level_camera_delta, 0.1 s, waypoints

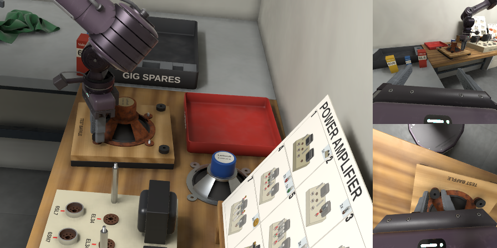R -135 781 1168, 0 100 0, -40 0 92, 30. L -502 678 1590, 93 15 -34, -35 8 -93, 110. Base. Camera 840, 5 53 84, 100 -10 0

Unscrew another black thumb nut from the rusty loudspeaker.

R500499501500500500486 L500500501500500500500 B500500500
